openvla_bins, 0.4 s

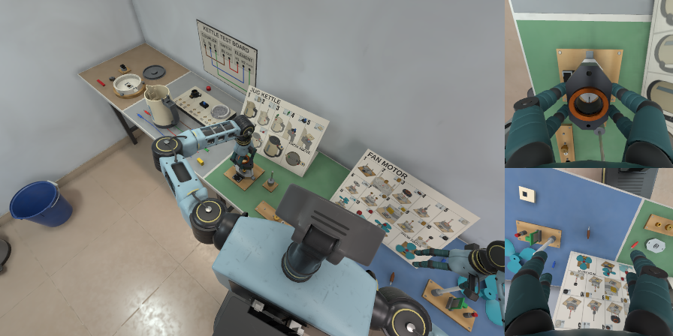R 555 298 719, -5 48 87, -89 -41 18, 112, tips 19 -66 131, 19 66 131, -19 66 131, -19 -66 131. L -39 -37 1115, -2 56 83, 65 -62 43, 52, tips 19 34 130, 19 -34 131, -19 -34 131, -19 34 131. Base. Camera 1020, 2 -56 -83

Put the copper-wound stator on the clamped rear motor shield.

128 128 128 128 128 128 255 128 128 128 128 128 128 128 128 128 128 128 128 128 131 132 128 128 128 83 128 128 128 128 128 128 128 128 128 128 128 128 128 128 128
